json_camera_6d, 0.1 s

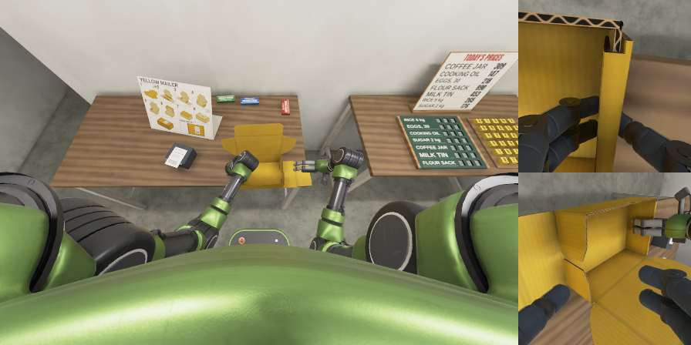R 196 -17 819, -76 8 64, -64 -20 -74, 60, tips 0 -39 145, 12 38 147, -12 38 147. L -120 16 947, 0 27 96, -100 2 -1, 3, tips 0 10 144, 12 -10 146, -12 -10 146. Base. Head 0 66. Camera 910, 0 -41 -91
{"right": {"position": [0.196, -0.017, 0.819], "rotation": [-0.067, 0.977, -0.201, -0.642, -0.196, -0.741], "gripper": 0.060, "thumb": [0.000, -0.039, 0.145], "index": [0.012, 0.038, 0.147], "middle": [-0.012, 0.038, 0.147]}, "left": {"position": [-0.120, 0.016, 0.947], "rotation": [0.026, 0.963, -0.268, -1.000, 0.024, -0.011], "gripper": 0.003, "thumb": [0.000, 0.010, 0.144], "index": [0.012, -0.010, 0.146], "middle": [-0.012, -0.010, 0.146]}, "base": [0.000, 0.000, 0.000], "head": [0.001, 1.152]}

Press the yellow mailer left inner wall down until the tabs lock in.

{"right": {"position": [0.197, -0.017, 0.819], "rotation": [-0.067, 0.977, -0.201, -0.641, -0.196, -0.742], "gripper": 0.060, "thumb": [0.000, -0.040, 0.145], "index": [0.012, 0.038, 0.147], "middle": [-0.012, 0.038, 0.147]}, "left": {"position": [-0.120, 0.017, 0.946], "rotation": [0.026, 0.963, -0.268, -1.000, 0.024, -0.011], "gripper": 0.000, "thumb": [0.000, -0.016, 0.129], "index": [0.012, 0.012, 0.135], "middle": [-0.012, 0.011, 0.135]}, "base": [0.000, 0.000, 0.000], "head": [0.000, 1.151]}
